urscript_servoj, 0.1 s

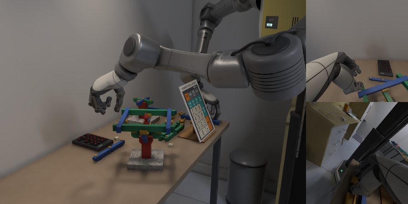R joints -10 81 -52 122 87 -50 -110, 139 -420 796, 0 0 -100, -64 77 0, 29, tips 15 27 134, 26 73 136, 7 72 135, -11 43 71. L joints 56 28 -66 93 41 -54 70, 674 -69 1007, -14 -36 -92, -96 29 4, 25, tips 15 -30 134, 26 -71 136, 7 -72 136, -11 -43 71. Torso joints 873. Base. Camera 797 794 1288, -28 -92 -29, -96 29 0
servoj([-0.1807, 1.4142, -0.9133, 2.1278, 1.5195, -0.8764, -1.9170]) # right
rq_move(184) # right
set_thumb([0.015, 0.027, 0.134]) # right
set_index([0.026, 0.073, 0.136]) # right
set_middle([0.007, 0.072, 0.135]) # right
set_ring([-0.011, 0.043, 0.071]) # right
servoj([0.9792, 0.4844, -1.1560, 1.6282, 0.7085, -0.9394, 1.2144]) # left
rq_move(193) # left
set_thumb([0.015, -0.030, 0.134]) # left
set_index([0.026, -0.071, 0.136]) # left
set_middle([0.007, -0.072, 0.136]) # left
set_ring([-0.011, -0.043, 0.071]) # left
set_torso([0.873])
set_base([0.000, 0.000, 0.0000])

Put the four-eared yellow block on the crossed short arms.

servoj([-0.1805, 1.4118, -0.9140, 2.1244, 1.5216, -0.8768, -1.9206]) # right
rq_move(232) # right
set_thumb([0.016, 0.032, 0.134]) # right
set_index([0.026, 0.067, 0.136]) # right
set_middle([0.007, 0.067, 0.135]) # right
rq_move(192) # left
set_thumb([0.015, -0.029, 0.134]) # left
set_middle([0.007, -0.072, 0.135]) # left
set_base([0.000, 0.000, 0.0003])
